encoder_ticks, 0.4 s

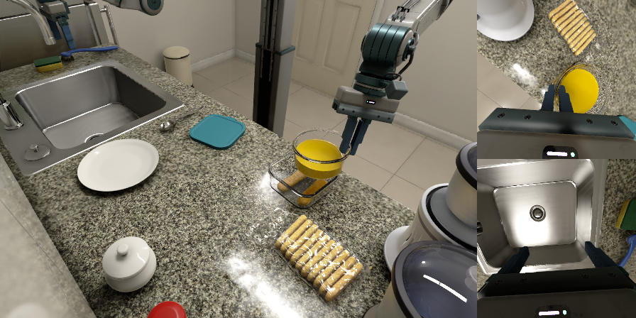R joints 48 0 68 0 -116 0, 725 -239 174, 0 0 -100, 0 -100 0, 110. L joints -6 73 85 70 -63 37, 502 699 133, 33 8 -94, 62 -77 15, 8. Torso joints 916. Camera 1007 868 526, -53 -52 -67, -71 71 1
2594,2050,2818,2050,733,2048,110,1978,2880,3019,2845,1331,2464,8,916

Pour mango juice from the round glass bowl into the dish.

2594,2050,2819,2051,733,2048,110,2115,2772,3052,2593,1082,2465,0,916
